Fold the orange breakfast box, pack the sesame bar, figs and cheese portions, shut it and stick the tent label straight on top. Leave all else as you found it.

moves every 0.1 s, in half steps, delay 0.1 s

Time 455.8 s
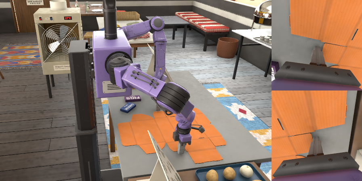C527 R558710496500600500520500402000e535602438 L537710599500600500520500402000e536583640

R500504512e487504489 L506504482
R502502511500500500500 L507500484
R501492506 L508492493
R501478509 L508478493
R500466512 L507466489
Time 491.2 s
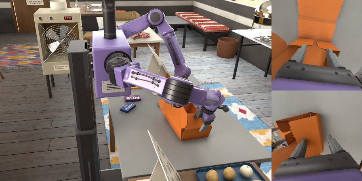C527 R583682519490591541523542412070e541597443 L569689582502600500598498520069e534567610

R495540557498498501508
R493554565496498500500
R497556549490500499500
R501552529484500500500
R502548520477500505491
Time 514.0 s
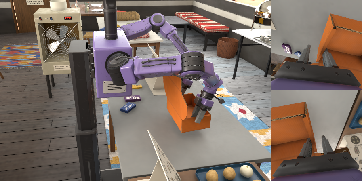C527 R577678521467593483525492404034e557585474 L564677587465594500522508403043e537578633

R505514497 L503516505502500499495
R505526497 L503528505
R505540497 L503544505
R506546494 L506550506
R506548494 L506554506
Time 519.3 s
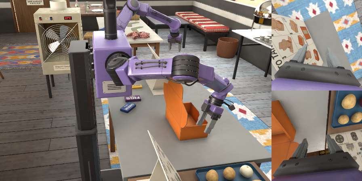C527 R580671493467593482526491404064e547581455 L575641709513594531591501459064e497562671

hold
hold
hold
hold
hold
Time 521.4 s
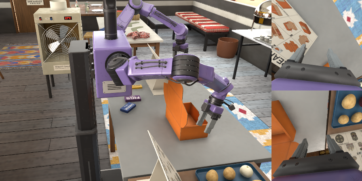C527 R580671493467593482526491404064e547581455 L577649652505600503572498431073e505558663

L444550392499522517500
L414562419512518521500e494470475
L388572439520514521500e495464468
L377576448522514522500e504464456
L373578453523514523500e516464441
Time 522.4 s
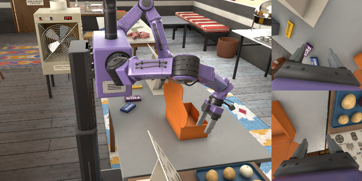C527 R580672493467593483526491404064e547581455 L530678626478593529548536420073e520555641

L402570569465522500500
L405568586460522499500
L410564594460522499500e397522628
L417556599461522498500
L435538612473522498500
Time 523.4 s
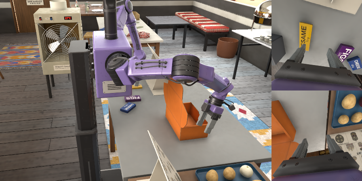C527 R579671493467593483526491404064e547581455 L500695673486599498519500402073e482564677

L500544561
L505524532
hold
L505502504
hold
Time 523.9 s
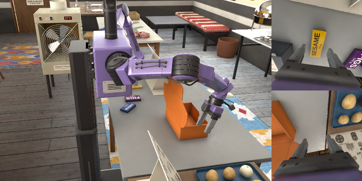C527 R580671493467593483526491404064e547581455 L499700680486599498516501401073e480569680

hold
hold
hold
hold
hold
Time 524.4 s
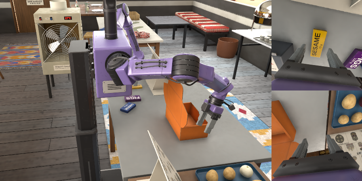C527 R580671493467593482526491404064e547581455 L499701681486599499516501401073e480569680

hold
hold
hold
L504504500
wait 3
L503528501500498500490
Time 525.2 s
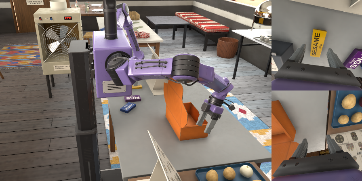C527 R580671493467593483526491404064e547581455 L499700680486599499516501401073e480569680

L503548501500496500500
L503554501
L504540502
L504524502
hold
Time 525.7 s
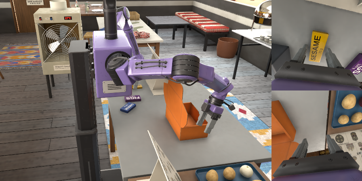C527 R580671493467593482526491404064e547581455 L499708681486599498518501402063e481577683

hold
hold
L505504501500500500476
hold
hold
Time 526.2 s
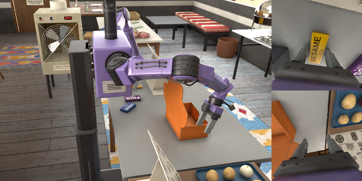C527 R580671493467593483526491404064e547581455 L499709681487599498518501402044e481577683

hold
L503504501501500502494
hold
hold
L503494501
L503478501
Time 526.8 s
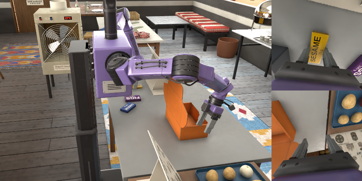C527 R580671493467593482526491404064e547581455 L499708680486599499518501402044e482576683

L505452501
L504436500e479424469
L504448500e477438474
L502474499e481462484
Le492480491
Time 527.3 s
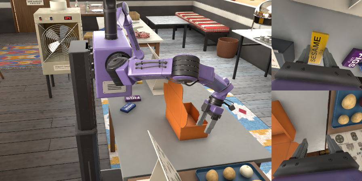C527 R579671493467593483526491404064e547581455 L499697680486599499518501402044e480566679

hold
hold
hold
hold
L503496447504478507500
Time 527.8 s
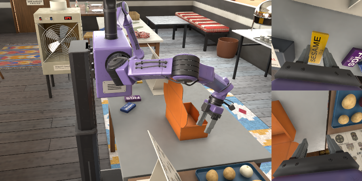C527 R580671493467593483526491404064e547581455 L499697680486599499518501402044e480566679

L504488395506454513500
L507484353509438518500
L514484346509440518500
L535492357508462514500e609478422
L561500372506490506500
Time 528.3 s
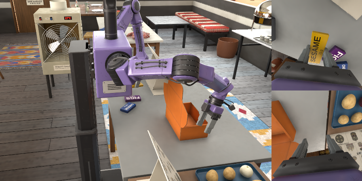C527 R580672493467593483526491404064e547581455 L501694652476597498552511416044e503561666

L589510388504516500500
L608512397504532495500
L622502405501534495500
L628486413499532494500
L631464427495524496500
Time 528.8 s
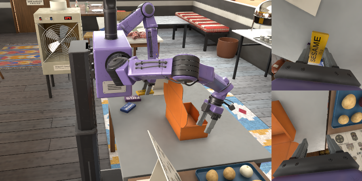C527 R580672493467593482526491404064e547581455 L523694629478597505536513408044e521564652

L631446439495516499500
L634434447493510500500
L633430445494508501500
L631434442494510501500
L626442433494510501500
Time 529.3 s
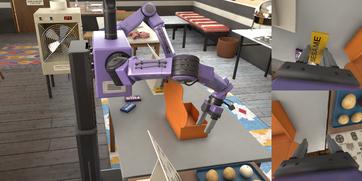C527 R580671493467593482526491404064e547581455 L552680616478598503527509404044e524565648

L611462417493508497500
L594484396494506494500
L579508375495504491500
L570522364494504490500
L567528356495504489500
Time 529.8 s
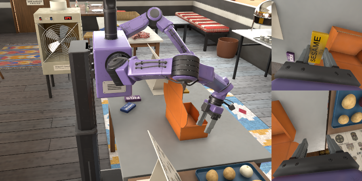C527 R580671493467593482526491404064e547581455 L572676593481598500522504403044e534572633

L563528364495504489500
L542522404
L523514453497500495500
hold
hold
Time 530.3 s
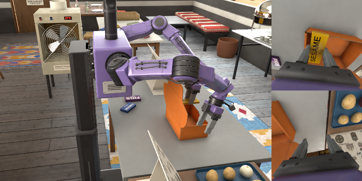C527 R580672493467593483526491404064e547581455 L580680574486599499520501402044e539579620

hold
hold
hold
hold
hold
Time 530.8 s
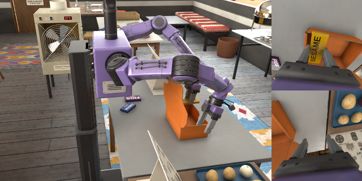C527 R580672493467593483526491404064e547581455 L580680574486599498521501402044e539579620

hold
L477512493
L454524486e490468506
L447542485e493476500
L459560490
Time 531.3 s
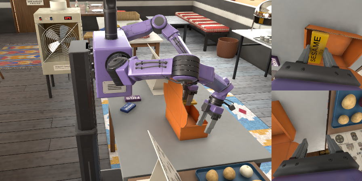C527 R580671493467593483526491404064e547581455 L573683572487599498521501402044e539578620

L478586495
L493604497
L503602498
L506586499
L506560499
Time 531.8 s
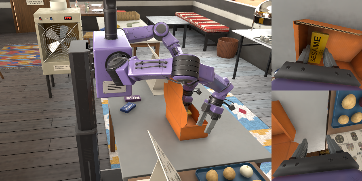C527 R580672493467593483526491404064e547581455 L570703572486599498521501402044e541590617

L504540500
L504522500
L504512500500500500510
L506506499500500500505
hold
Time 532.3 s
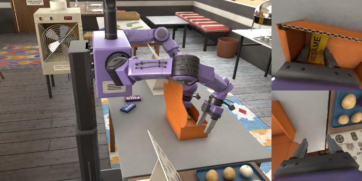C527 R580671493467593483526491404064e547581455 L570708572486599498521501402049e542594616

hold
L503502498
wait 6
L505504497
hold
hold
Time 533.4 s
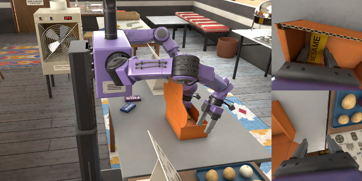C527 R580671493467593483526491404064e547581455 L570708572486599498521501402049e542594615

hold
L504462500
L504420500
L504386500
L502382503
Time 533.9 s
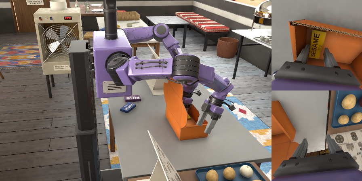C527 R580671493467593483526491404064e547581455 L570696572487599498521501402049e541585618

L502390520497504502500
L504404545494510501500
L503434582487518501500
L501460614482524501536
L499478634479528504500
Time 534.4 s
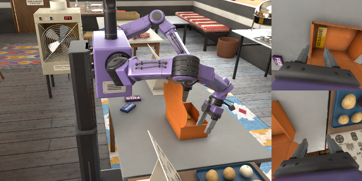C527 R580672493467593483526491404064e547581455 L570677584487599493512494401070e534572634

L497484638479530504500
L481492626482524509500
L460502608487516517500
L422518580496502540500e458508563
L392532556505490555500e477508535
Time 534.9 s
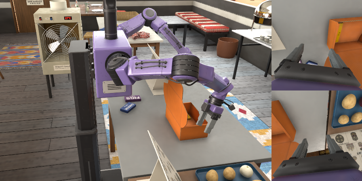C527 R579671493467593483526491404064e547581455 L562675610476595483498482402085e523575658

L373542544514492550500
L367544543519504531500
L366544546520516514500
L367542550519522505500
L368542552520524502500
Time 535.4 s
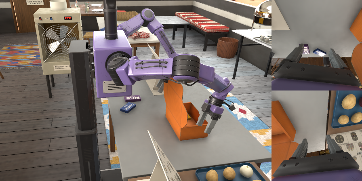C527 R580671493467593483526491404064e547581455 L533684620454589496498494400085e520575661

L370542551519520500500
L373542549513498499500e456480531
L376544542506472494500e435490551
L390556534500458493500e435506558
L409564527499460494500
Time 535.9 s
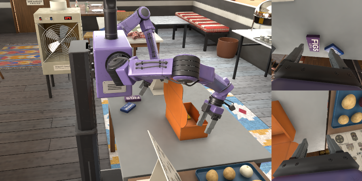C527 R580671493467593483526491404064e547581455 L504694631457590500504502400085e511574669

L443550518499474498500
hold
L499508503500498500500
L504502500
hold
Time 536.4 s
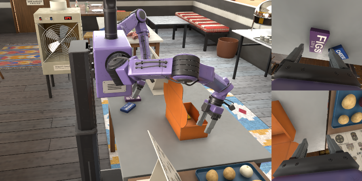C527 R580672493467593483526491404064e547581455 L497700632458591494515501401085e508577673

hold
hold
hold
hold
hold
